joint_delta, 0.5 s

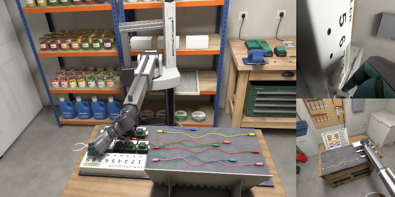R joints 14 91 306 -58 -61 0, 853 -377 72, -32 -79 -53, 94 -35 -5, 0, tips 13 43 120, 15 64 122, 7 32 70, -8 28 63, -17 31 56. Torso joints 555. Base. Camera 1762 -113 925, -84 4 -54, 9 99 -7

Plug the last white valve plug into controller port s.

R502498500505497497501t507529483i507464484m500500499r500500499l500500500 B500500500
